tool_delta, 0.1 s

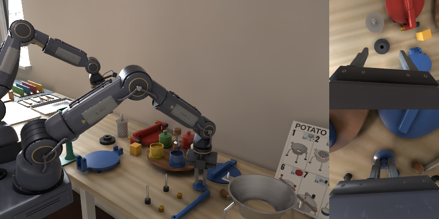R 143 656 1021, 0 100 0, 97 0 -24, 18. L -275 505 1417, 23 97 12, 48 0 -88, 80. Base. Camera 687, 0 34 94, 100 -1 0

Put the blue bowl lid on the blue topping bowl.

R500500483500500503492 L500500500 B500500500
